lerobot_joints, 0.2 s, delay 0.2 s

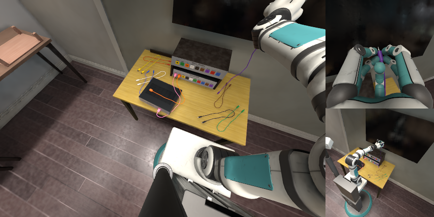R joints -6 -7 118 49 -31 98, 684 -36 1435, 95 -30 2, -16 -57 -81, 23, tips 0 -22 147, 21 -7 147, 10 11 147, 12 -17 93, -7 -3 142. Torso joints 714. Base. Camera -3 209 1637, 39 16 -91, 37 -93 0
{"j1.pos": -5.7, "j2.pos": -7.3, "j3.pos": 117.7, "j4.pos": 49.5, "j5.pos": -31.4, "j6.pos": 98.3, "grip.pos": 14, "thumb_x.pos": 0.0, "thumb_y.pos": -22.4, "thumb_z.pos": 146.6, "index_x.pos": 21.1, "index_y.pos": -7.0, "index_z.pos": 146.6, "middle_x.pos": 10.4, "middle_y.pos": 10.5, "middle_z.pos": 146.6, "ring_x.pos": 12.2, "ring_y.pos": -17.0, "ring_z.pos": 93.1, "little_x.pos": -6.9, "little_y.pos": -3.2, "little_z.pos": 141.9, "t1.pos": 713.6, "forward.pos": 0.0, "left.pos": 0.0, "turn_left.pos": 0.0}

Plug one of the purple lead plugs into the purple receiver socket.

{"j1.pos": -5.9, "j2.pos": -7.7, "j3.pos": 116.7, "j4.pos": 51.4, "j5.pos": -30.6, "j6.pos": 96.1, "grip.pos": 5, "thumb_x.pos": 0.0, "thumb_y.pos": -22.8, "thumb_z.pos": 146.5, "index_x.pos": 20.8, "index_y.pos": -7.4, "index_z.pos": 146.7, "middle_x.pos": -1.7, "middle_y.pos": -1.3, "middle_z.pos": 136.9, "ring_x.pos": 12.0, "ring_y.pos": -16.7, "ring_z.pos": 93.6, "little_x.pos": 4.9, "little_y.pos": 6.4, "little_z.pos": 131.7, "t1.pos": 713.5, "forward.pos": 0.0, "left.pos": 0.0, "turn_left.pos": 0.0}
